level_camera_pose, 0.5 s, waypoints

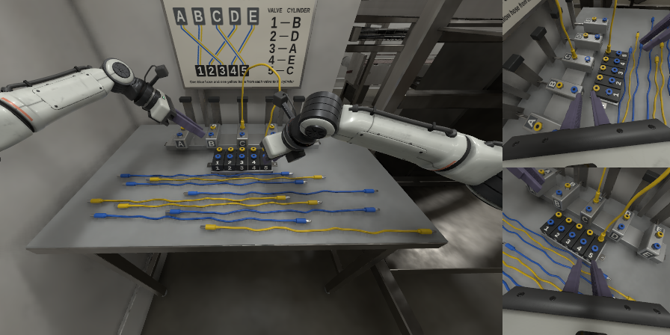R 60 341 407, -22 81 54, 91 -3 42, 21. L -185 315 528, 56 77 30, 45 2 -89, 21. Base. Head 0 43. Camera 441, 0 68 73, 100 0 0
R515585352478581554591497542021 L454579382556577530545502411021 B500500500 E500500

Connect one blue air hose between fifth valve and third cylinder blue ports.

R522586344485598516559495580021 L431583369521597508529502404021
